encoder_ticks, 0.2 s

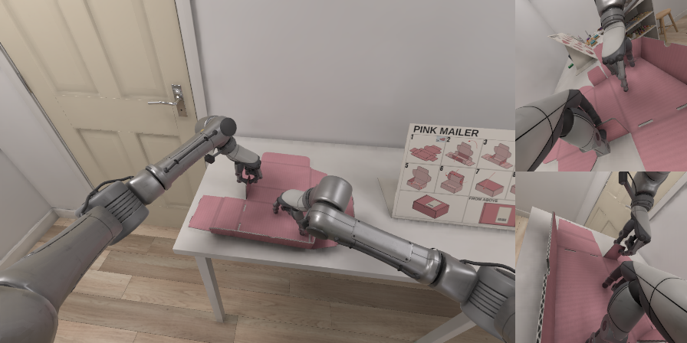R joints 41 33 -59 106 36 -60 26, 603 -21 16, 2 0 -100, 67 74 1, 66, tips 9 -6 133, 16 104 136, 7 47 72, -11 45 63. L joints 53 27 -35 68 78 -76 -52, 727 123 47, 0 0 -100, -12 99 0, 0, tips 19 -44 120, 20 -58 122, 7 -48 70, -11 -46 62. Torso joints 788. Base. Camera 132 11 644, 74 10 -67, 13 -99 0
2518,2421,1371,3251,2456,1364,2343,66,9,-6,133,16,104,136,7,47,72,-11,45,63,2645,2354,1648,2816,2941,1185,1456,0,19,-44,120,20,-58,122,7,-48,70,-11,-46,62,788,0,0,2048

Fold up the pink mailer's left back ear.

2505,2415,1364,3230,2450,1379,2339,51,10,2,135,16,100,137,7,47,70,-11,46,62,2639,2360,1649,2833,2939,1183,1468,0,21,-62,112,24,-41,111,7,-49,69,-11,-47,61,786,0,0,2048
